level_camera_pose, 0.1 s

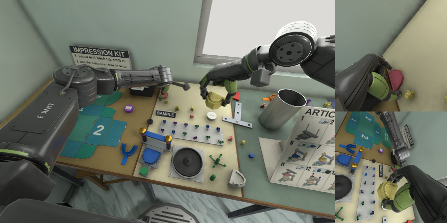R 147 333 330, 1 100 -1, -80 1 60, 46, tips 15 14 124, 24 74 125, 6 76 125, -10 43 56, -22 42 51. L -27 544 575, -23 97 7, -21 2 -98, 42, tips 15 -7 125, 15 -86 126, 6 -43 74, -10 -40 66, -22 -40 59. Base. Camera 560, 0 77 64, 100 0 0
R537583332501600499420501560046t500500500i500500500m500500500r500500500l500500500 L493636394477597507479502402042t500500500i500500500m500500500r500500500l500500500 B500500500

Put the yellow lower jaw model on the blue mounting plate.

R537583332501600499420501560031t499513498i500495499m501494498
